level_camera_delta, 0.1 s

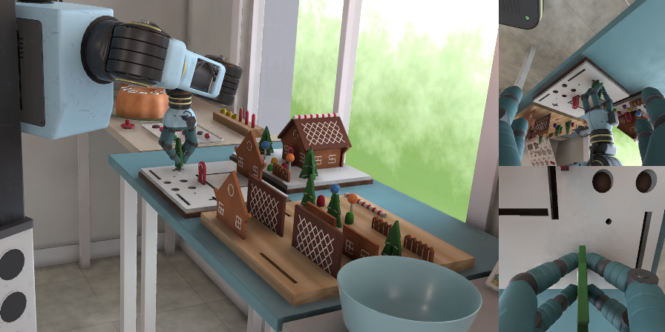R -161 473 1623, 0 100 0, -88 0 -47, 2, tips 19 -8 131, 19 9 131, -19 9 130, -19 -10 130. L -389 296 1638, 51 85 -14, 30 -2 95, 112, tips 19 66 131, 19 -66 131, -19 -66 131, -19 66 131. Base. Camera 1352, 2 29 96, 100 -6 0

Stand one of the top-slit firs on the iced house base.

R500505500499498501498t500509496i500486493m500490495r500509496 L500500500500500500500 B500500500
